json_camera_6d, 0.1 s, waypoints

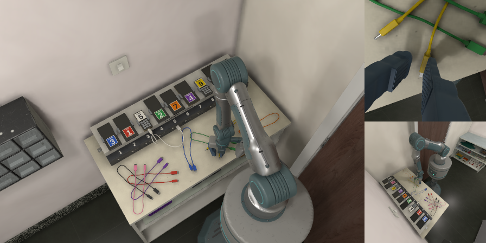R 191 161 1701, 4 49 87, 99 11 -10, 20. Base. Camera 2403, -3 -48 -88
{"arm": {"position": [0.191, 0.161, 1.701], "rotation": [0.142, -0.867, 0.477, 0.989, 0.107, -0.100], "gripper": 0.020}, "base": [0.000, 0.000, 0.000]}

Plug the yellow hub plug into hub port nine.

{"arm": {"position": [0.180, 0.161, 1.704], "rotation": [0.142, -0.867, 0.478, 0.989, 0.107, -0.099], "gripper": 0.020}, "base": [0.000, 0.000, 0.000]}
